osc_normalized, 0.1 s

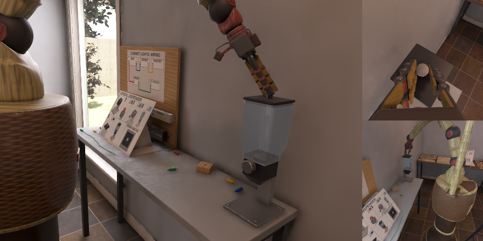R 767 -182 414, 49 -31 -82, -53 -85 0, 25. Camera 282 -881 511, 28 93 -25, 96 -28 5

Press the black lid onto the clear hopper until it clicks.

[0.000, 0.002, -0.016, 0.000, 0.000, 0.000, 0.98]
